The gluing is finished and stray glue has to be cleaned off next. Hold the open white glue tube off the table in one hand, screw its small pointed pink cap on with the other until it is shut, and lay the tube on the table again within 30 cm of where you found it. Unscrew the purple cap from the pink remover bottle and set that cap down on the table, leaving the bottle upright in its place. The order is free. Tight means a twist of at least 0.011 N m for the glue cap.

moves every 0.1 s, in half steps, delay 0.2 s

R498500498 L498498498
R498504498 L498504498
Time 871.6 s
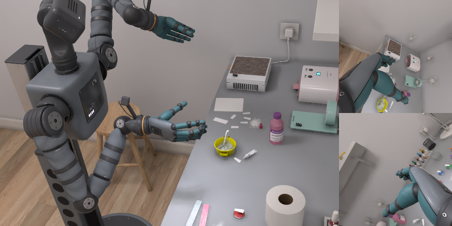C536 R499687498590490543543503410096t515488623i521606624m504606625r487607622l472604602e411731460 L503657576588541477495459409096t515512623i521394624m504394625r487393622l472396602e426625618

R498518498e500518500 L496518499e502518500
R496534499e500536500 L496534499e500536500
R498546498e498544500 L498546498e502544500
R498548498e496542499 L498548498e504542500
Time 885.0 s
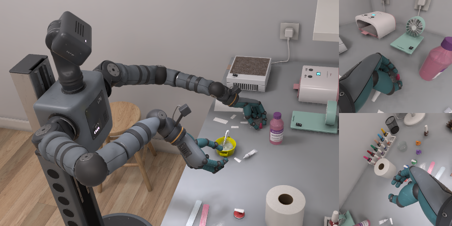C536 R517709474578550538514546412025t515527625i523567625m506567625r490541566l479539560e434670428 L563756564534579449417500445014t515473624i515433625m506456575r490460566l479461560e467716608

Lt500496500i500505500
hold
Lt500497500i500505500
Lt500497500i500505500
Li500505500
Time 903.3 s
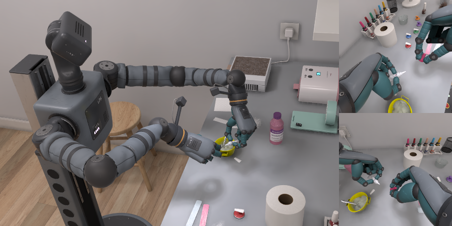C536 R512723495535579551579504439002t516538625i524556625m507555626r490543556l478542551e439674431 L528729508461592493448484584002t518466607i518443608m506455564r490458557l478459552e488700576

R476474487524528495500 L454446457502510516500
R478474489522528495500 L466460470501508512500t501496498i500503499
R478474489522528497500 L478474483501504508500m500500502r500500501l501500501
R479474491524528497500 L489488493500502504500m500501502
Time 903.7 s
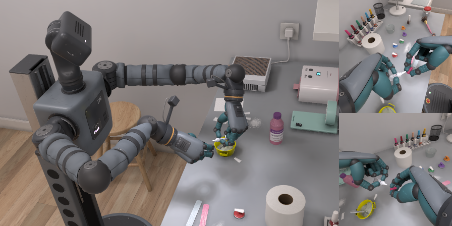C536 R508716492549567555565514425002t516538625i524556625m507555626r490543556l478542551e435675428 L518716498449586498458477588002t518466607i519443608m506455564r490458557l478459552e490692566

R479474491524528495500e494494497 L496496499r500500502l501500502
R479474491522528495500 Lm500500501
R477474491522528497500
R477474493524528497500
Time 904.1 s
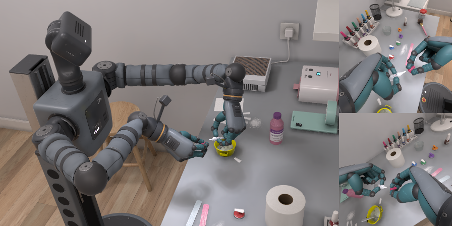C536 R504710490563556554548526416002t516538625i524556625m507555626r490543556l478542551e433675426 L516714496446584499460475588002t518466607i518443608m506456566r490458559l479459553e490690563

R481474492524526495500
R494482499520524496500
R507492507516520498500
R516502512510512499500
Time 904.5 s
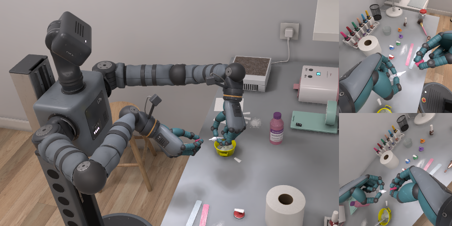C536 R500704487576544548531540414002t516538625i524556625m507555626r490543556l478542551e433674426 L516714496447585499460476588002t518466607i518443608m506456566r490458559l479459554e490690563

R520508514504506500500
R511506509
hold
R498500500
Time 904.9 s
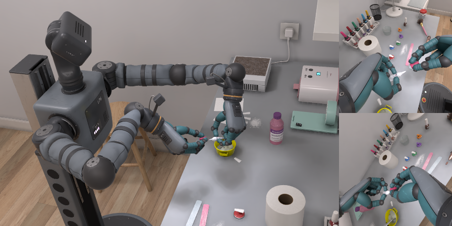C536 R504705490580541544524546414002t516538625i524556625m507555626r490543556l478542551e438674430 L516714496447585499460476588002t518466607i518443608m506456566r490458559l479459554e490690563

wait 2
Le500494498
Le500484504
hold
R500500502 L498496500499498504500
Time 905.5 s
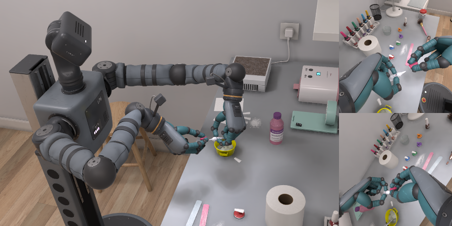C536 R504705490580541544524546414002t516538625i524556625m507555626r490543556l478542551e438675431 L516714496447585499460475588002t518466607i518443608m506456566r490458559l479459554e490690563

R505504505 L500494500495496511500
R509508507 L502496500495498509500
R511506507 L498498500
R511506507 Le501492496
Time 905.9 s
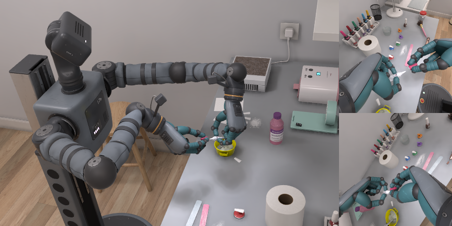C536 R505705490580541544524546414002t516538625i524556625m507555626r490543556l478542551e439675431 L516713496443582497460475588002t518466607i518443608m506456566r490458559l479459554e490688563

R509506507
R507504507
R509504507
R509504507
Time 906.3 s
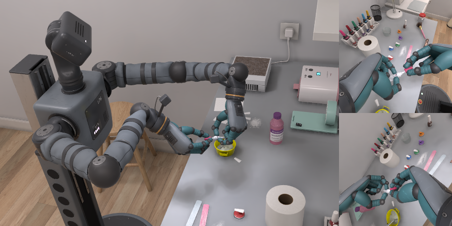C536 R508707492580541544524546414002t516538625i524556625m507555626r490543556l478542551e441676433 L516713496442582497460476588002t518466607i518443608m506456566r490458559l479459554e490687563

R509504507
R505504505511504505500t503512496m499493496 L498500500498498498500
R500502504526512513500 L496500500491494495500
R500498500545524525500 L496500502485492492500t500497498m500500501
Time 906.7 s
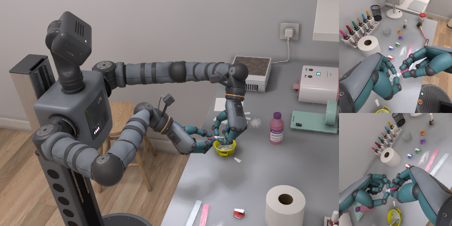C536 R510708493580541544524546414002t516538625i524556625m507555626r490543556l478542551e442676434 L517713496442582496460476588002t518466607i518443608m506456566r490458559l479459554e490687563

R498496502563532535500 L496498502478490489500
R500496500571536540500 L496498502474486487500
R500498500574536541500 L494500503474486485500
R498498500573536539500 L494500503474488485500
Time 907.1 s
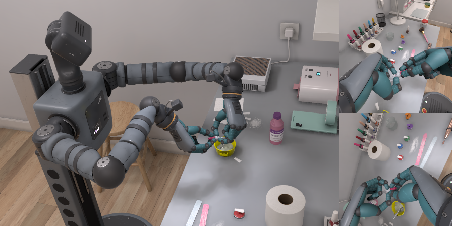C536 R511708493580541544500574432002t517538625i524556626m506554625r490543556l478542551e443679434 L517713496448584484454488588002t518466606i518443608m506456567r490458559l479459554e490692571

R498498498573538539500t500512496i498493497m499494497 L496500502474488487500
R500498498574538541500 L496500502474486487500
R500498498574536541500 L496500502474486485500
R498498498573538539500 L496500502474488485500
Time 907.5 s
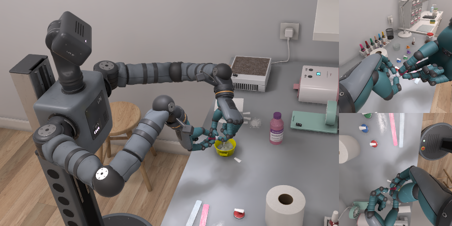C536 R511708493580541544460591488002t517538625i524556625m506554625r490543556l478542551e441685432 L517713495460584462445511583002t518466606i518443608m506456567r490458559l479459554e486700584

R498500498573538539500m500496498e480542486 L496500500474488487500
R498500498573536539500 L496500500474486487500
R498500498573536539500 L494500501474486485500t500497499
R498500498573538539500 L496500502474488485500
